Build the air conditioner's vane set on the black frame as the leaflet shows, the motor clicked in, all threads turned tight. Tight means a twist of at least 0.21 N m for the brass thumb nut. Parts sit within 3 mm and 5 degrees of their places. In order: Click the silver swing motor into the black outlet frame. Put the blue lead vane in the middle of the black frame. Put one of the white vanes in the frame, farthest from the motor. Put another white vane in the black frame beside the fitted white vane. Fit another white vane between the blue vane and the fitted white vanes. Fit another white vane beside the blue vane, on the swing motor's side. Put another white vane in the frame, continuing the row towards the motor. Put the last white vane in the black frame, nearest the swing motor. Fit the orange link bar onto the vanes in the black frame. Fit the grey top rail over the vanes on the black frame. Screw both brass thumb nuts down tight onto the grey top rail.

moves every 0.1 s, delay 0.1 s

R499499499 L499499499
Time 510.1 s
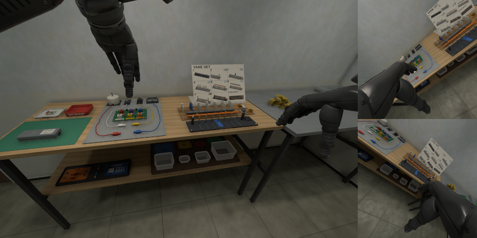C532 R579553317500600500485500599096t515488623i521606624m504606625r487607622l472604602e637549258 L475530338500600500515500401096t515512623i521394624m504394625r487393622l472396602e417515275 E492523

Lm500502500
Li498500500m500519499r500511501l500502501
Li496500500m500544485r500542494l502524507
Li495500500m502556462r502564467l506554496
Lm502543456r503553448l507562468
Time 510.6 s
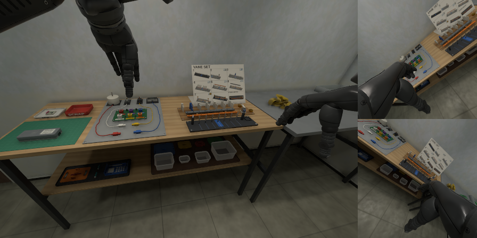C532 R579553317500600499485500599096t515488623i521606624m504606625r487607622l472604602e637549258 L475530338500600500515500401081t515512623i518394624m504437611r488435615l474421609e417515276 E492523

Li498500500m502519468r502525453l504539454
Lm501505486r501504475l501512464
Lm500501494l501500483
Lm500500495r500499497l501500495
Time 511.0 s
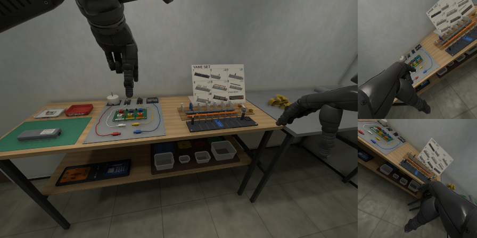C532 R579553317500600500485500599096t515488623i521606624m504606625r487607622l472604602e637549258 L475530338500600500515500401071t515512623i516395624m506457578r490460568l478461563e417515276 E492523

Rm500498500 Ll501500497
Ri498500500m500481499r500489501l500498501
Ri496500500m500456485r500458494l502476507 Ll500500499
Ri495500500m502444462r502436467l506446496 Ll500500499
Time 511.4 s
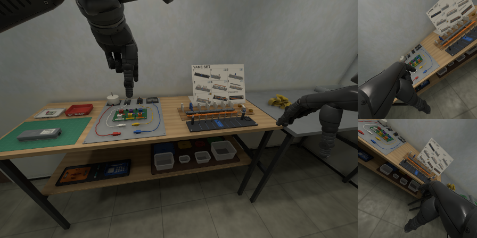C532 R579553317500600499485500599096t515488623i520606624m504595625r487600622l472603603e637549258 L475530338500600500515500401072t515512623i516395624m506456574r490459566l479461560e417515276 E492523

Rm502457456r503448447l507438468
Ri498500500m502481468r502476454l504461454
Rm501495486r501496475l502487462
Rm500499493r500500493l500501483
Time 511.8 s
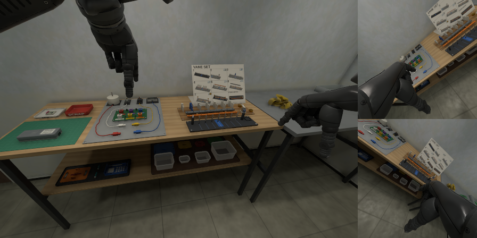C532 R579553317500600500485500599072t515488623i516605624m506544579r490540570l478539566e637549258 L475530338500600500515500401072t515512623i516395624m506456574r490459566l479461560e417515276 E492523

Rm500500495
Rr500500498 B501498500
Rl501500499 B505494500
R500499499 L500499499 B510489501
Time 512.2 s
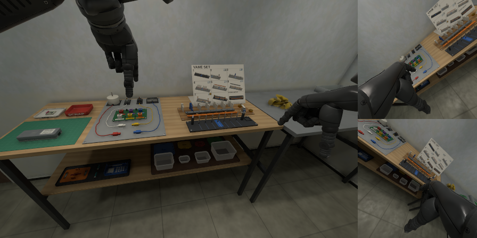C532 R579553317500600500485500599072t515488623i516605624m506544574r490540567l478539561e637549258 L475530339500600500515500401072t515512623i516395624m506456574r490459566l479461560e418515276 E492523

B516483502
B521476502
B525471502
B529467502
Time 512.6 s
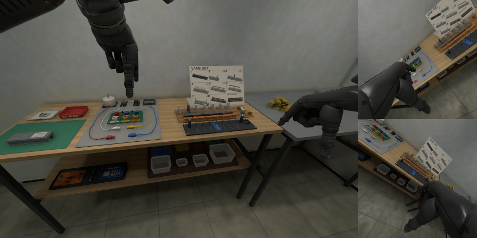C532 R579553317500600500485500599072t515488623i516605624m506544574r490540566l479539560e637549258 L475530338500600500515500401072t515512623i516395624m506456574r490459566l479461560e417515276 E492523

B533463503
B536459503
B539455504
B542453504
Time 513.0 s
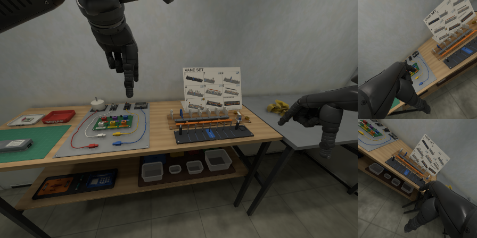C532 R579553317500600500485500599072t515488623i516605624m506544574r490540566l479539560e637549258 L475530338500600500515500401072t515512623i516395624m506456574r490459566l479461560e417515276 E492523

B544450504
B545448504
B546448504
B547447504
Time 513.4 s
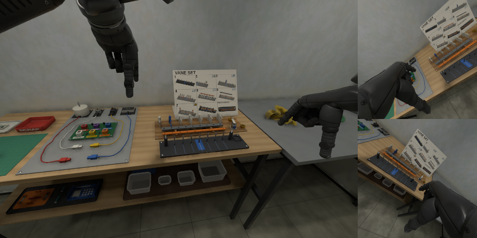C532 R579553317500600500485500599072t515488623i516605624m506544574r490540566l479539560e637549258 L475530338500600500515500401072t515512623i516395624m506456574r490459566l479461560e417515276 E492523

B546448504
B546448504
B545450504
B542453504
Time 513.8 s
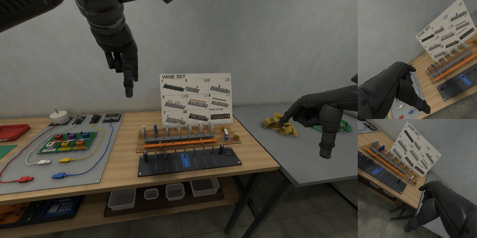C532 R579553317500600499485501599072t515488623i516605624m506544574r490540566l479539560e636549257 L475530338500600500515500401072t515512623i516395624m506456574r490459566l479461560e416515275 E492523

B540455504
B536459503
B533462503
B529466502
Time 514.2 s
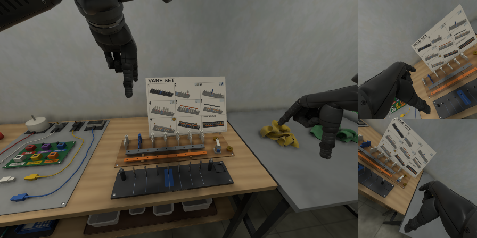C532 R579553317500600499485501599072t515488623i516605624m506544574r490540566l479539560e636548257 L475530338500600500515500401072t515512623i516395624m506456574r490459566l479461560e416515275 E492523

B525472502
B521477502
B515482502
B510487501
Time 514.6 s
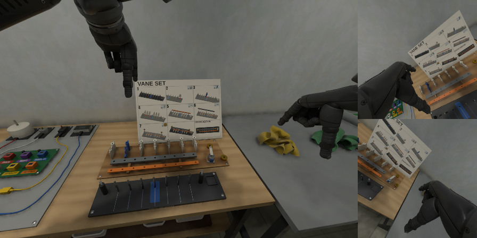C532 R579553317500600499485501599072t515488623i516605624m506544574r490540566l479539560e636548257 L474530338500600500515500401072t515512623i516395624m506456574r490459566l479461560e416515274 E492523

B505494500
hold
hold
hold
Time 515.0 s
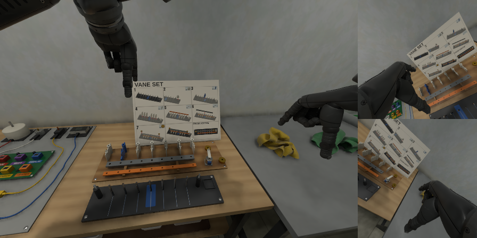C532 R579553317500600500485500599072t515488623i516605624m506544574r490540566l479539560e636548258 L474530338500600500515500401072t515512623i516395624m506456574r490459566l479461560e416515275 E492523

hold
hold
hold
hold
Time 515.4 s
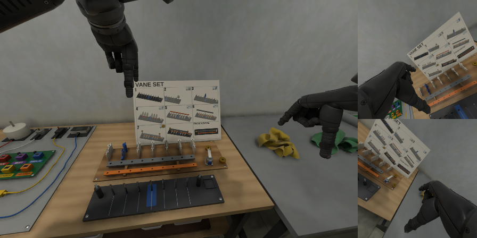C532 R579553317500600499485501599072t515488623i516605624m506544574r490540566l479539560e637549257 L475530338500600500515500401072t515512623i516395624m506456574r490459566l479461560e417515275 E492523

hold
E502502
E512514
E528531
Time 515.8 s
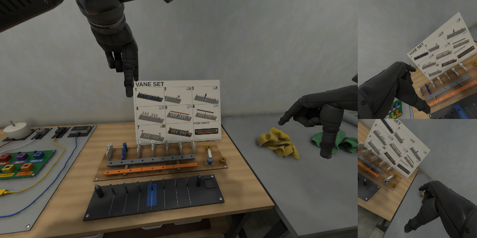C533 R580552316500600500487500599072t515488623i516605624m506544574r490540566l479539560e637548256 L476530339500600500513500401072t515512623i516395624m506456574r490459566l479461560e417514277 E492523

E536540
E529533
R499499499 L499499499
hold
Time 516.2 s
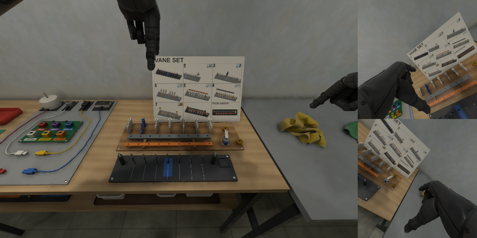C540 R590550308500600500499500600072t515488623i516605624m506544574r490540566l479539560e639546241 L489527342500600500502500400072t515512623i516395624m506456574r490459566l479461560e424512288 E499531

hold
hold
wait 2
R496502502500506500500t500502501i500498501
R492506506500514500500t500507501i499493501
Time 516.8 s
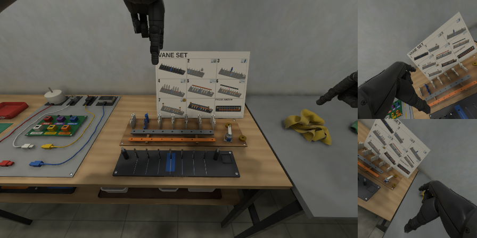C541 R591550307500600500501500600072t515488623i516605624m506544574r490540566l479539560e639545240 L491527343500600500500500400072t515512623i516395624m506456574r490459566l479461560e424512289 E500532

R488510510500522500500t500512501i499489501
R485512513500527500500t500514501i500488501
R483514514500531500500i500487500
R482516515500532500500i500487500e483481535
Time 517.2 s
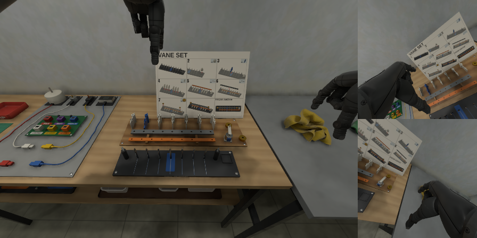C541 R586555312499600499535501594052t515501626i515593625m506544574r490540566l479539560e635540251 L491527343500600500500500400072t515512623i516395624m506456574r490459566l479461560e424512289 E500532

R481516516500533499500t500503498i500488500e479474535
R481515516500534499500t500507499i500488500e474469534
R481515515501534500500t500511500i500495500e470466530
R482516515501534500500t500511500i500495500e466465527
